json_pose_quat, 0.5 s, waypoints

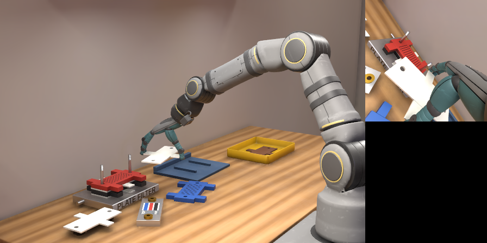R 592 -49 914, 2 -3 -100, 98 20 2, 81, tips 13 -19 98, 18 98 100, 4 98 101. Base. Camera -305 1116 1337, 57 -79 -22, -81 -58 0
{"arm": {"position": [0.592, -0.049, 0.914], "rotation": [0.019, 0.631, 0.776, -0.004], "gripper": 0.081, "thumb": [0.013, -0.019, 0.098], "index": [0.018, 0.098, 0.100], "middle": [0.004, 0.098, 0.101]}, "base": [0.000, 0.000, 0.000]}

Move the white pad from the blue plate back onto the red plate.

{"arm": {"position": [0.675, 0.031, 0.940], "rotation": [0.015, 0.688, 0.726, 0.002], "thumb": [0.013, -0.015, 0.099], "index": [0.018, 0.091, 0.102], "middle": [0.004, 0.093, 0.102]}}
